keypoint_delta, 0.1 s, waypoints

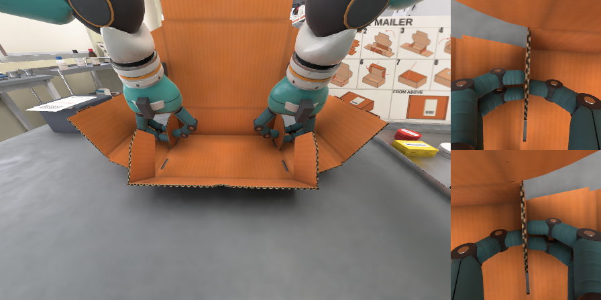R 119 170 300, 2 91 42, 100 0 -4, 0, tips 0 -8 127, 12 7 129, -12 7 131. L -119 169 304, 0 91 41, 100 1 -3, 0, tips 0 9 128, 12 -8 129, -12 -8 130. Base. Head 0 34. Camera 191, 0 56 83, 100 0 0

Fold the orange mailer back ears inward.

R500503502499501498499501499t500514491i500485493m500486490 L501473500504499502495499502t500502500i500499500m500498499 B500500500 E501500
